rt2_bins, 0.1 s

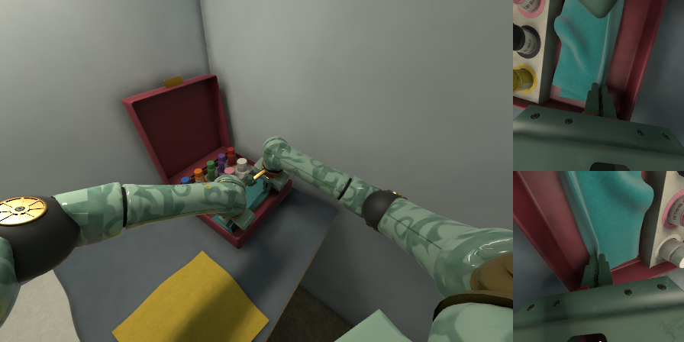R 580 -285 43, 27 -5 -96, 87 44 23, 4. L 502 -139 44, 32 -17 -93, -87 -44 -22, 4. Camera 150 -36 565, 68 -32 -66, -43 -90 0

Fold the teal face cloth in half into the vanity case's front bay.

0 126 127 125 127 129 128 251 126 128 125 127 129 128 251
